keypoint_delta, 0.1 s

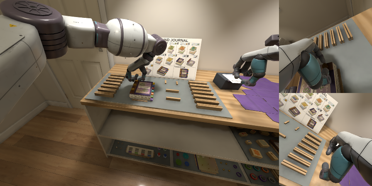R 449 240 400, 0 100 0, 19 0 98, 16, tips 24 33 133, 26 84 136, 9 54 93. L -20 355 585, 5 100 0, 99 -5 10, 9, tips 24 -37 133, 26 -79 135, 8 -54 93. Base. Camera 412, 0 61 79, 100 0 0

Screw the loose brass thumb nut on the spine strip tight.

R500500500499500496501500505t500500500i500500500m500500500 L500500500494500499506499500t500496500i501505500m500500500 B500500500
